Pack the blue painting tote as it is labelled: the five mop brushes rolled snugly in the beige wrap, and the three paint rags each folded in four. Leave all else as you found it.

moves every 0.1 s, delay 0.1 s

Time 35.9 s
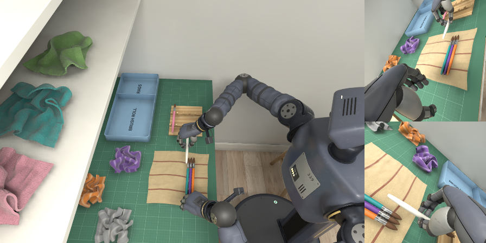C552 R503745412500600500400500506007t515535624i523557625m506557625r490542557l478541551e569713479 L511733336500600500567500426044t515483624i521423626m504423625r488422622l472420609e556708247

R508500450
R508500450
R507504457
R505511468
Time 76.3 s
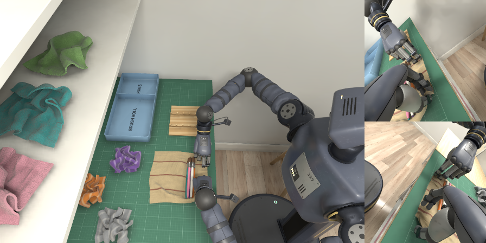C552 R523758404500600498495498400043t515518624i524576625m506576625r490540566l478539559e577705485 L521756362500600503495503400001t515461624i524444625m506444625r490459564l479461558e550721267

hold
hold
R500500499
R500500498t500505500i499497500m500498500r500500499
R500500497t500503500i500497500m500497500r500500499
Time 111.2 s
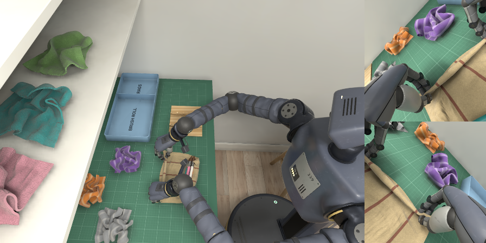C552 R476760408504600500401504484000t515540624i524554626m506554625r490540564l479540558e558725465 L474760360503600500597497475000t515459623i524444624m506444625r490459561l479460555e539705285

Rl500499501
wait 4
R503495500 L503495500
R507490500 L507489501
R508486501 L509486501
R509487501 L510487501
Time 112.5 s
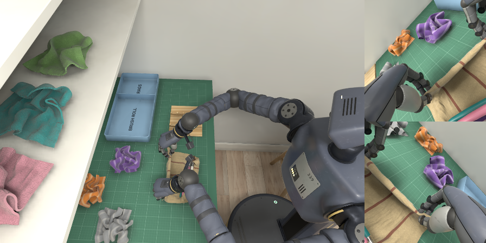C552 R482753409504600500401504484000t515540624i524554626m506554625r490540564l478539558e560723468 L480753361504600499597496475000t515459623i524445624m506444625r490459561l479460555e539702282

R514494499501500498500 L514494499499500498500
R514495499501500498500 L514495499
R514495499500500498500 L514496499499500498500
R514497500500500497500 L514497499500500497500e500495496
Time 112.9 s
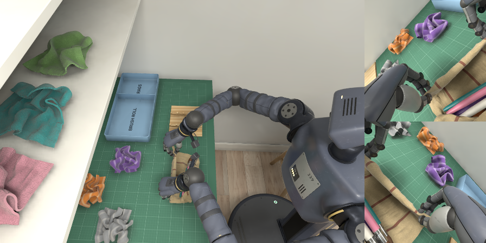C552 R488750408507600501402507484000t515540624i524554626m506554625r490540564l478539558e561721470 L486750360506600498597494475000t515459623i524445624m506444625r490459561l479460555e539701280

R514498500501500497500 L514498500500500497500
R515499499501500497500e503494505 L514499500499501497500
R515500499500500497500 L515499499499500497500
R515500499500500497500 L515499499499500497500
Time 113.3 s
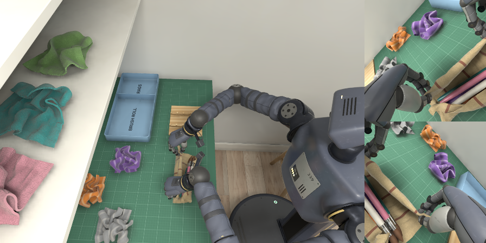C552 R494749408511599502402511484000t515540624i524554626m506554625r490540564l478539558e562719472 L492749360510599498596490474000t515459623i524445624m506444625r490459561l479460555e539699279

R515500499501500497500 L515500500499500497500
R514500499501500497500 L514501499499500497500
R514501499500500496500 L514501499499500497500
R514501499500500496500 L514501499499500496500
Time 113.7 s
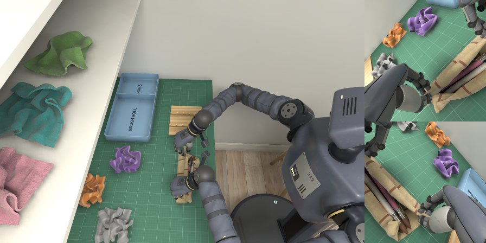C552 R501749408515599503402515484000t515540624i524554626m506554625r490540564l478539558e564718474 L499749360514599496596485475000t515459623i524445624m506444625r490459561l479460555e539699277

R514501500501500496500 L515502500499500496500
R514502499501500496500 L515502500499500496500
R514502499501500496500 L514502500499500496500
R514502499501500496500 L513502499499500496500
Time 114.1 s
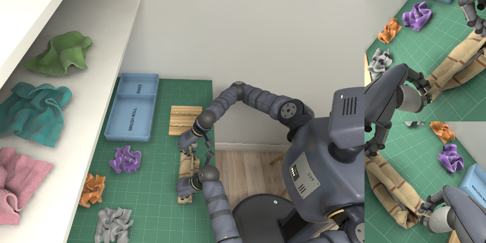C552 R507750407521598503403521485000t515540624i524554626m506554625r490540564l478539558e565718474 L505750360520598495595480475000t515459623i524445624m506444625r490459561l479460555e540700277

R509501499 L509501500
L503500500
R500500500
hold
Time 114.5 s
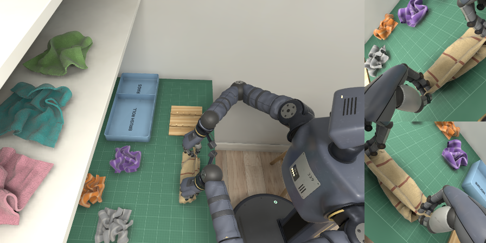C552 R511750407524597504404524485000t515540624i524554626m506554625r490540564l478539558e566718475 L509750359523597494594476475000t515459623i524445624m506444625r490459561l479460555e540700277

hold
R504501500500500499500 L504501500500500499500
R508503500 L509503500
R510503500500500499500 L511504499500500499500
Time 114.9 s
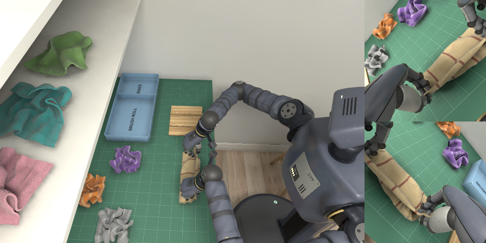C552 R512751407525597504404525485000t515540624i524554626m506554625r490540564l478539558e566718475 L510751359524597494594475475000t515459623i524445624m506444625r490459561l479460555e540701277

R510503499500500499500 L510503499499500499500
R510503499 L510503499499500498500
R510504499500500498500 L510504500e500499499
R510504500 L510505500500500499500
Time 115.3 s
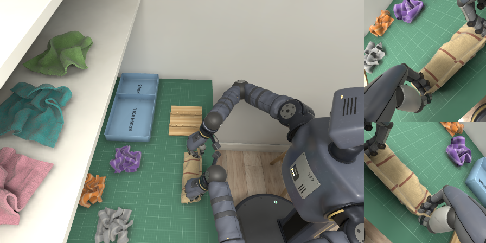C552 R517752407526596504405526485000t515540624i524554626m506554625r490540564l478539558e568717476 L515752359526596493593473476000t515459623i524445624m506444625r490459561l479460555e540702276

R510505500 L509504499
R510505500 L509505499
R509505499 L509505500
R509505499 L509506500
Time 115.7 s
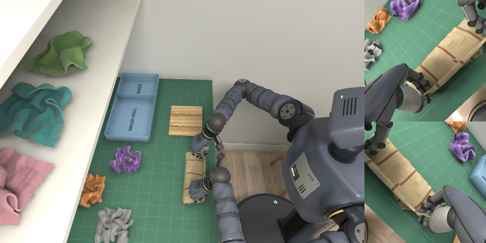C552 R521754407527596504405528485000t515540624i524554626m506554625r490540564l478539558e570717478 L519755359526596493593473476000t515459623i524445624m506444625r490459561l479460555e540702275

R509506499 L509506499
R509506500 L509506499
R508505500 L509505500
R505504500 L506503500
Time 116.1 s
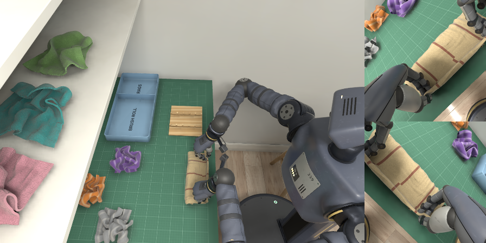C552 R525757407527596504405528485000t515540624i524554626m506554625r490540564l478539558e572717479 L522757359526596493593473476000t515459623i524445624m506444625r490459561l479460555e541704275

hold
hold
hold
hold
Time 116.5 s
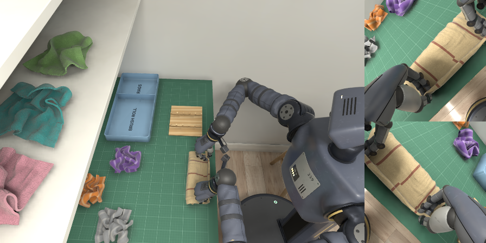C552 R526758406527596504405528485000t515540624i524554626m506554625r490540564l478539558e573717479 L523758359526596493593473476000t515459623i524445624m506444625r490459561l479460555e541705275

R504500499501500498500 L503500500500500498500
R507500499501500496500 L506501500499500496500
R508501499501499495500 L508501500499500495500
R508501500501499495500 L508500500499500495500
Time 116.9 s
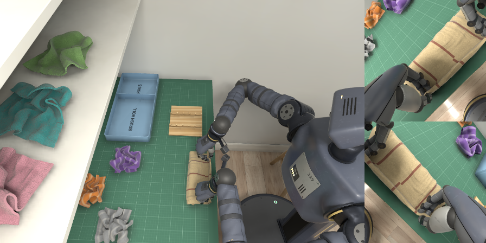C552 R528758406531595505406531485000t515540624i524554626m506554625r490540564l478539558e573717479 L525758359530595492592469476000t515459623i524445624m506444625r490459561l479460555e541705275

R508501500501500495500 L508500500499500496500
R508500500501500496500 L508501499498500496500
R508500499501500496500 L508501499498500495500
R508501499501500496500 L508501500499500495500
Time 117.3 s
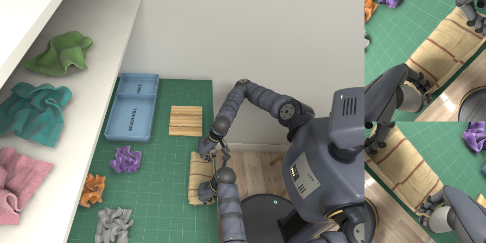C552 R531758406537593506409538485000t515540624i524554626m506554625r490540564l478539558e572718478 L529758358536593490590462477000t515459623i524445624m506444625r490459561l479460555e541706276

R505501500500500497500
R502500500
hold
hold
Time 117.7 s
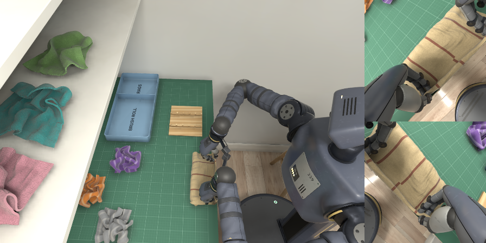C552 R533758406540591507410541485000t515540624i524554626m506554625r490540564l478539558e572718478 L531758358539591490588459477000t515459623i524445624m506444625r490459561l479460555e541706276

hold
Rt500499500i500501499m500502500r500500501 Lt500501500i500499500m500499500
Rt500493501i500506500m500507501l501500501 Lt500507501i500495501m500495501r500500502l500500502
Rt500488501i500511500m500511501r500500501 Lt500513501i500490501m500490501r500501504l501502503
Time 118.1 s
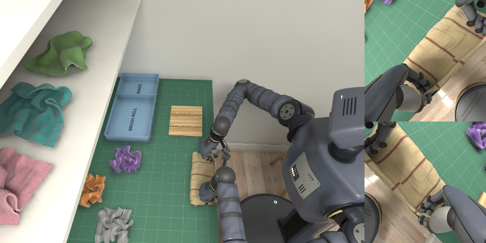C552 R533758406540591507410541485000t515540624i523555625m506555625r490540565l478539558e572718478 L531758358539591490588459477001t515460623i524444624m506443625r490459561l479460555e541706276

Rt500487500i500512500m500511500r500500501 Lt500513501i500489501m500490501r500501505
Rm500507500 Lr500500502l500501503
Lr500500502
Ri501504500
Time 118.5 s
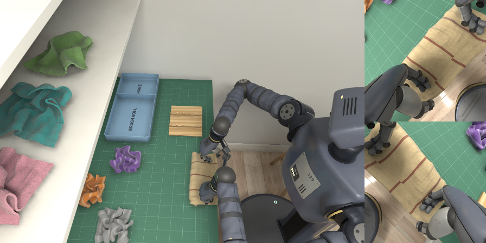C552 R533758406540591507410541485024t515527624i523565625m506567625r490540566l479539559e572718478 L531758358539591490588459477024t515473625i524434625m506434625r490460565l479461559e541706276

Ri501504501
Li500498500m501498500
hold
Ri500504501
Li500498500
Ri500505501
hold
Ri501506501m500501500 Lt500501500i501497501m499498500
R498497500t500499500i501507501m500502500 L499496500t500502500i501496501m499496500
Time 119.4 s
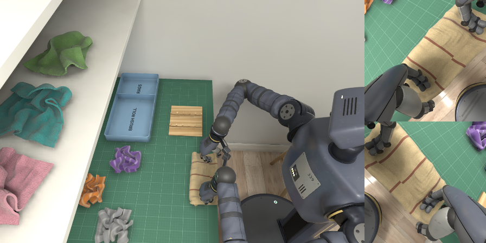C552 R533758406540591507410541485026t515526624i523566625m506567625r490540566l479539559e572718478 L531758358539591490588459477026t515474625i523433625m507433625r490460566l478461560e541706276

R497490500m500501500 L497490501t500501500m499497500
R496486499t500497500i501507500m500503500 L496486502t500503500i500496500m500497500
R496484498t500499500i500499500m500501500 L496484502t500501500i499501500m500501500
R493486498498501503500t500496500i499500499m500504500 L494486503502499503500t500504500i499498500m500498501
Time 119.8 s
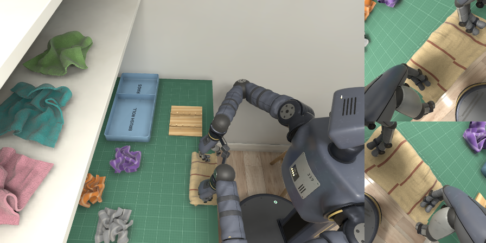C552 R532754406540591507410541485032t515524624i524574626m506569625r490540566l479539559e570717477 L529754359539591490588459477032t515476625i524428626m506429625r490460566l478461560e540704277

R490489497495503508500t500498500i499497500m500501500 L490489504505498507500t500501500i500501500m501500500
R487493496493504511500t500496500i500502500m500504500 L486492505508497511500t500504500i500497500m500496500e502497491
R486495495492504513500t500499500i500499500m500501500 L485494505510496513500t501500500i500501500m500500499e503499489
R485496495491504515500t500496500i500504500m500504500 L484496505510496514500t500505500i500496500m500496500
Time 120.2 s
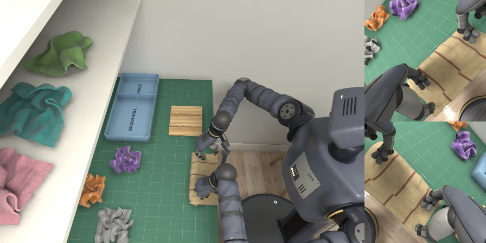C552 R527749404529596498405528486036t515521624i524573626m506572625r490540566l479539559e571716479 L524750361528596499593472477036t515478625i524428626m506427625r490460566l478461560e540702275

R485496495491504515500t500499500i500500499m500501500 L484496506510496514500t500501500i500500499m500500501
R485496495491504515500t500495500i500505500m500504500 L484496506510495514500t500505500i500495500m500495501
R485496495491505515500t501499500i500501500m500501500 L485497506510495513500t500500499i500499500m500499500
R485497495491505514500t501495500i500505500m500505500 L485498505510496513500t500505500i500494500m500495499
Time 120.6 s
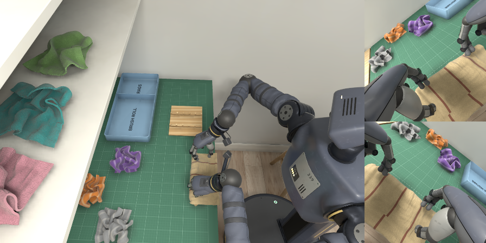C552 R519748401506599484401505490042t514518624i524576625m507576626r490540566l479539559e577713482 L516748364507599515598495481041t515482625i524425625m506425626r490460566l478461560e542704271

R484497495491504514500 L484497505510496514500i500496500
R489498496494503511500t500497500 L488498504508497511500m500497500
Li500499500
R499500500499500501500
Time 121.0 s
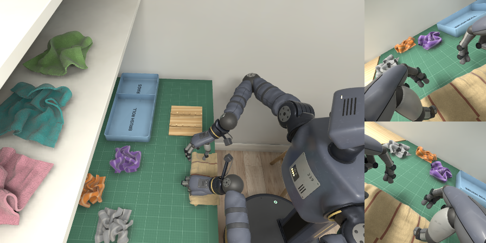C552 R513747399488596474401487496050t515515624i524579625m507580626r490540566l479539559e582713484 L510747367490596527598514486049t515485625i524421626m506421625r490460566l478461560e544709269

hold
hold
R500501500t500499500 L500501500500500499500m500499500
R500507500500502497500i500501500 L499507500500499497500t500501500i500499500
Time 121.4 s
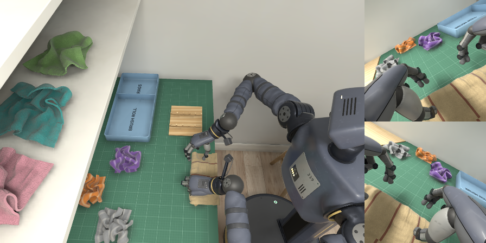C552 R513747399488596473401487496050t515515624i524579625m507580626r490540566l479539559e582713484 L510747367490596527598514487050t515486625i524421625m506421625r490460566l478461560e544710269

R499514499500503494500t500498500m500501500 L498514501500499494500t500502500m500498500
R498517499500504492500 L497518501499499492500m500499500
R498517500500503493500i500501500 L497517500499499493500t500501500i500499500e500502503
R499513500500502496500 L499512500
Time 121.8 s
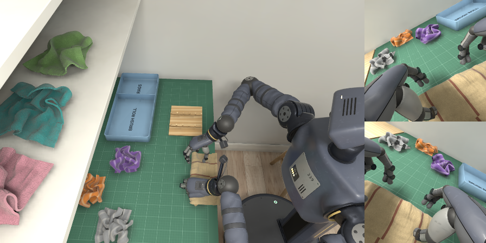C552 R512753399495596474400495500052t515513624i524580625m507580626r490540566l479539559e580717482 L509753367499596526599505488052t515487625i524420625m506419625r490460566l478461560e545712270

R500509500 L500508500500500499500
R500508500 L501508500
R500507500 L500508499
R500507500 L500508499
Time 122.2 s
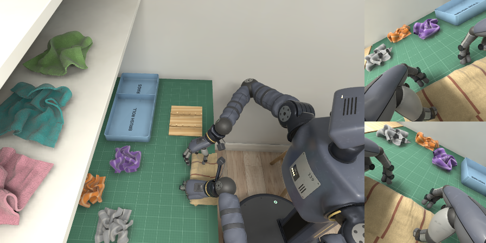C552 R512757399497596474400498501053t515513624i524581625m507581626r490540566l479539559e580719481 L509757367500596526599503488053t515487625i524419625m506419625r490460566l478461560e545713271

R500507500 L500507500
hold
hold
R500500500
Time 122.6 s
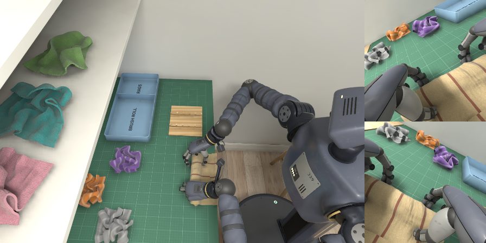C552 R512759399497596474400498501053t515513624i524581625m507581626r490540566l479539559e581720481 L509759367500597526599503488053t515487625i524419625m506419625r490460566l478461560e546714271

hold
Rt500501500m500499500 Lt500499500
Rt500505500i500498500m500497499r500500499l500500499 Lt500495500i500502500m500502500r500500499l501500499
Rt500502500m500498500r500500501l500500501 Lt500498500l501500500
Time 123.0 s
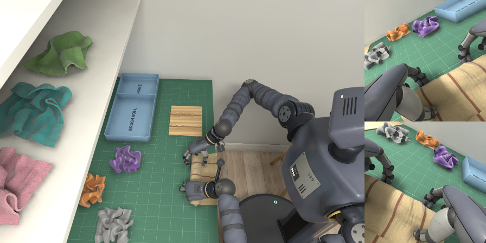C552 R512759399497596474400498501052t515513624i524581625m507580626r490540566l479539559e581720481 L509759367500596526599503488052t515487625i524419625m506419625r490460566l478461560e546714271

Rt500504500i500498500m500498500r500500499l500500499 Lt500496500i500503500m500502500l501500499
Ri500497500m500498500r500500501l500500501 Li500503500m500503500l500500501
Rt500503500i500499500r500500499l500500499 L499500500t500497500i500502500m500502500l500499500
Rt500505499i500497500m500497499r500500498l500501498 Lt500494499i500503499m500503499r500499498l500499498
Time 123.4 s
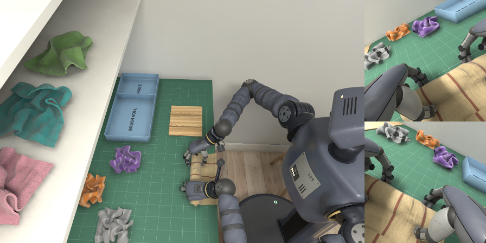C552 R512759399497596474400498501046t515517624i524578625m507577625r490540566l479539559e581720481 L509759367500596526599503488045t515483625i524423625m506422625r490460566l479461559e546714271

Rt500501500i500499500m500499500r499500500l501500500 Lt500498500i500501500m500501500r500499500l501500500
Rt500504500i500497500m500498500r500500499l500500499 Lt500498500i500503500m500503500r500500501l500500501
R499500500t499500500i500500501m500500501r500500502l500500502 Lt500497500i500502500m500502500r500500501l500500501
Rt500505500i500498500m500498500r500500499l500500499 Lt501494499i500503500m500503500r500500497l500500498
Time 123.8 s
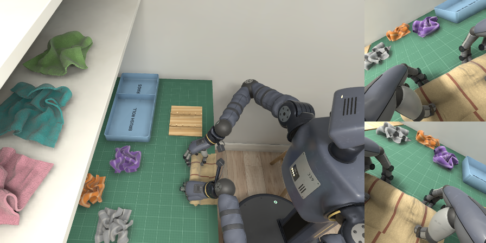C552 R512759399497596474400498501041t515519624i524576625m507575625r490540565l479539558e581720481 L509759367500596526599503488041t515481624i524425625m506425625r490460566l479461559e546714271

Rt500505500i500497500m500497500r500500497l501501498 Li500503500r500500497
Rt500506499r500500497 Lt500495499m500502500r500500497
Rt500505499i500496499m500497499r500500497l501500497 Lt500496500i500503500m500502500r500500497l500500498
Rt500504499m500497499r500500497l500500498 Lm500502500l500500498
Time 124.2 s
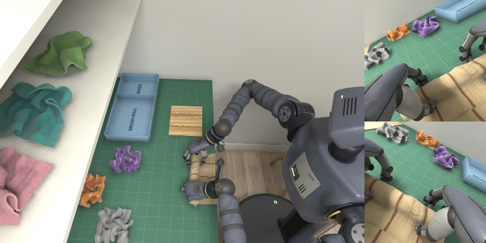C552 R512759399497596474400498501035t515523624i524573625m507573625r490540563l479540557e581720481 L509759367500596526599503488033t515476624i524428625m506427625r490460563l479461557e546714271

Ri500497500l500500498 Lt500497500m500502500r500499497l500499498
Rr500501498 L499500500t500496499i500503499m500503499l500499498
R499500500l500501499 Lt500495499
Rt500504500l500501499 Lm500503499
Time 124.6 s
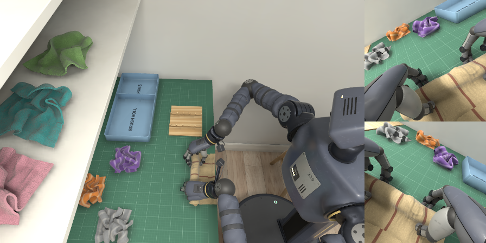C552 R512759399497596474400497501034t515523624i524572625m507572625r490541560l479540554e581720481 L509759367500596526599503488032t515476624i524429625m506428625r490459560l478460554e546714271

Rr500501499
Rm500497500
Rt500505499i500498499
hold
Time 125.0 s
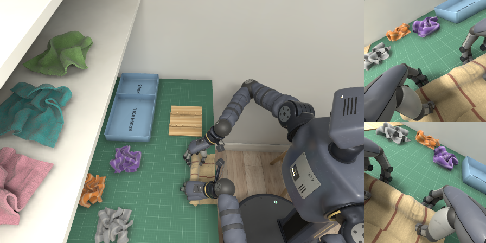C552 R512759399497596474400498501034t515523624i524572625m507572625r490542559l478541554e581720481 L509759367500596526599503488031t514476624i524429625m506429625r490459559l478460554e546714271

Rt500506499m500497499
Ri499498500
hold
hold
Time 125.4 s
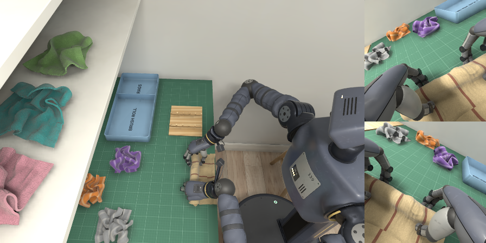C552 R512759399497596474400498501033t515523624i524571625m507572625r490542559l478541554e581720481 L509759367500596526599503488031t514476624i524429625m506429625r490459559l478460554e546714271

Ri500498500
hold
hold
hold
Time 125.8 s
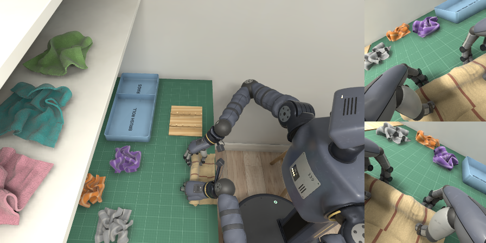C552 R512759399497596474400498501033t515523624i524571625m507572625r490542559l478541554e581720481 L509759367500596526599503488031t514476624i524429625m506429625r490459559l478460554e546714271

hold
hold
hold
hold
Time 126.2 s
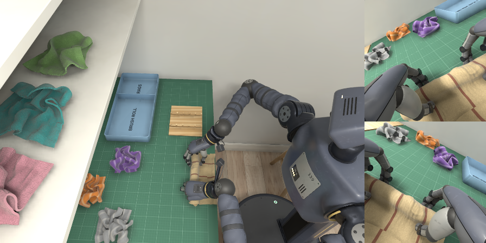C552 R512759399497596474400498501033t515523624i524571625m507572625r490542559l478541554e581720481 L509759367500596526599503488031t514476624i524429625m506429625r490459559l478460554e546714271

hold
hold
hold
R500500500
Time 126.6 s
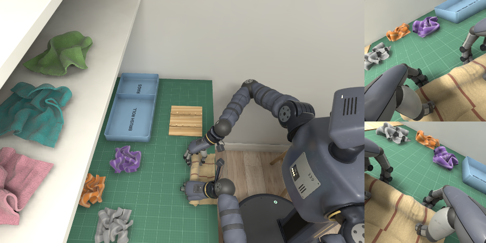C552 R512759399497596474400498501033t515523624i524571625m507572625r490542559l478541554e581720481 L509759367500596526599503488031t514476624i524429625m506429625r490459559l478460554e546714271

R500499500 L499499500
R499499500 L499498500
R499499500 L500498500
R499499500m500497500 L500498500
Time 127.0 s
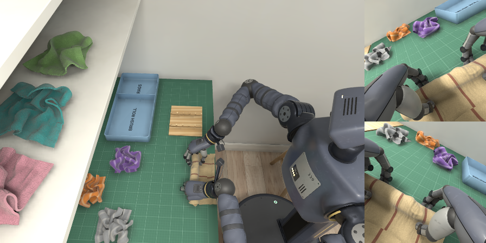C552 R512758399497596474400498501030t516525624i523570625m507571625r490542559l478541554e581720481 L509759367500596526599503488029t515474624i524430625m506429625r490459559l478460554e545714271

R499499500i500498500
R499499500 L499499500i500501500
R499498500t500503500m500498500 L499498500
R498496500i500499500 L498495500
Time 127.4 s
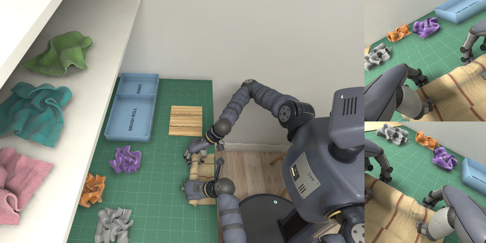C552 R512758399497596474400498501026t516527624i523568625m507569625r490542559l478541554e581720481 L509758367500596526599503488026t515472623i524431624m506431624r490459559l478460554e545714271

R497493500t500503500i500498500m500498500 L498493500i500501500m500501500
R496490500t500503499m500498499 L497490500t500499500
R495488500t500503499i500497499m500497499 L496488500m500501500
R494488500t500503500 L495488500t500499500i500501500m500501500
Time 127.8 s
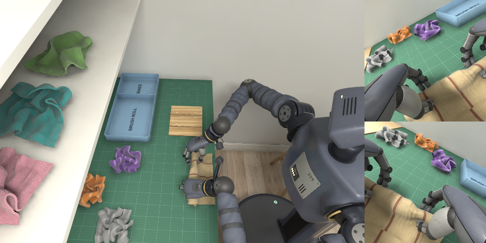C552 R510754399497596474400497501021t516530623i523567625m507567624r490542559l478541554e579720480 L507754367500596526599503488024t515471623i524432624m506432624r490459559l478460554e545712271

R493488500 L495488500t500499500m500501500
R494488500 L495488500t500499500m500501500e496489501
R495488500t499501501i500498501m500497501r500499507l501498506e493495499 L495489500t500499501i500502501m500503501r500501507l501501506
R497492500t499501501 L497493500
